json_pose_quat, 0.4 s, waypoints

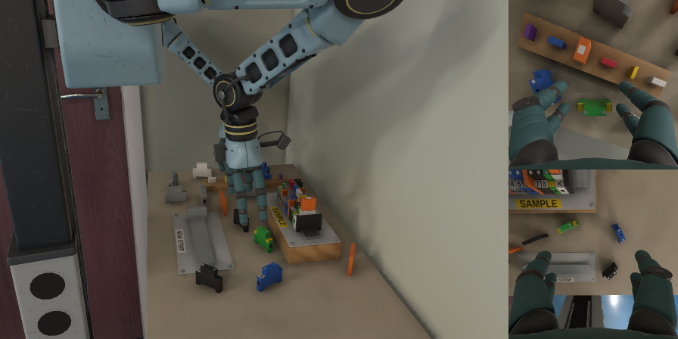R 262 -111 154, 9 -1 -100, -14 -99 0, 112, tips 19 -66 131, 19 66 131, -19 66 131, -19 -66 131. L 393 326 44, 5 -27 -96, -98 -20 0, 70, tips 19 43 131, 19 -44 131, -19 -44 131, -19 43 131. Base. Camera -5 -832 542, 34 86 -39, 94 -35 3
{"right": {"position": [0.262, -0.111, 0.154], "rotation": [0.004, 0.997, -0.071, 0.044], "gripper": 0.112, "thumb": [0.019, -0.066, 0.131], "index": [0.019, 0.066, 0.131], "middle": [-0.019, 0.066, 0.131], "ring": [-0.019, -0.066, 0.131]}, "left": {"position": [0.393, 0.326, 0.044], "rotation": [0.090, 0.765, -0.628, 0.108], "gripper": 0.070, "thumb": [0.019, 0.043, 0.131], "index": [0.019, -0.044, 0.131], "middle": [-0.019, -0.044, 0.131], "ring": [-0.019, 0.043, 0.131]}, "base": [0.000, 0.000, 0.000]}

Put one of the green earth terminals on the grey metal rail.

{"right": {"position": [0.261, -0.111, 0.154], "rotation": [0.003, 0.996, -0.070, 0.051]}, "left": {"position": [0.393, 0.327, 0.033], "rotation": [0.089, 0.766, -0.627, 0.108], "gripper": 0.040, "thumb": [0.019, 0.029, 0.131], "index": [0.019, -0.027, 0.131], "middle": [-0.019, -0.027, 0.131], "ring": [-0.019, 0.027, 0.131]}}
